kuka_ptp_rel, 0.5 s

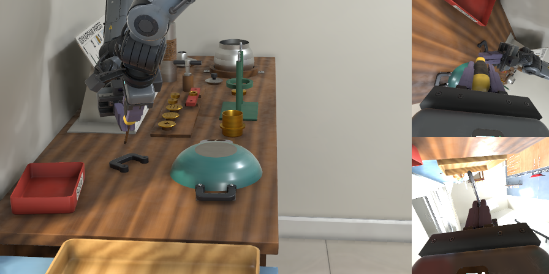R joints 31 21 -106 55 25 36 47, 368 35 163, 21 95 -22, -98 22 0, 5. L joints 57 39 -107 84 -30 16 -62, 381 92 214, -15 -65 -74, -17 -73 67, 30. Torso joints 739. Base. Camera 904 1323 643, -46 -82 -35, -87 49 -1

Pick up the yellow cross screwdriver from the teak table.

R: PTP_REL {A1 -0.08, A2 0.05, A3 0.10, A4 0.10, A5 0.05, A6 -0.18, A7 0.02}
R: GRIP(30.0)
L: GRIP(0.2)
